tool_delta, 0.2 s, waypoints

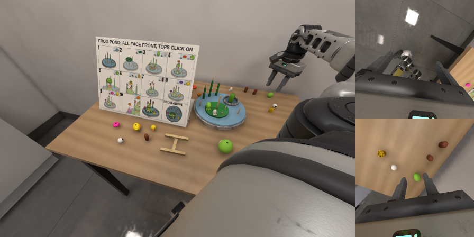R 463 332 531, 0 100 0, -43 0 90, 43. L -456 272 -15, 0 100 0, 10 0 99, 110. Base. Head -40 47. Camera 405, 0 73 69, 100 0 0

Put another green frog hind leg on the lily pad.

R486500507500500506500 L500500500 B500500500
